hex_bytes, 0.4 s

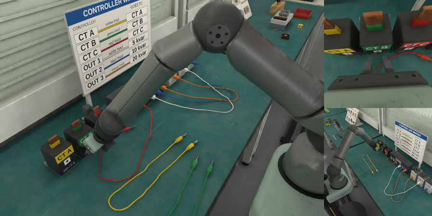R -234 634 579, -46 83 32, 57 0 82, 30. Base. Camera 684, 0 62 78, 100 0 0

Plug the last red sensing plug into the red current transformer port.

78780795E800800800BB0800800800
